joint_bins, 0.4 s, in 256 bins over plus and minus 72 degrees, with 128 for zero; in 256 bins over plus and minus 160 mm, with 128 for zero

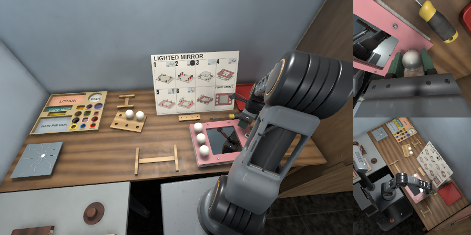R joints 32 22 117 0 40 -77, 398 -213 853, 1 0 -100, 70 -71 0, 40. Torso joints 434. Base. Head -7 53. Camera 14 157 1454, 60 -8 -80, -13 -99 0

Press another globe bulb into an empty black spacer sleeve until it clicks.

128 128 128 128 128 128 138 128 128 128 128 128 128
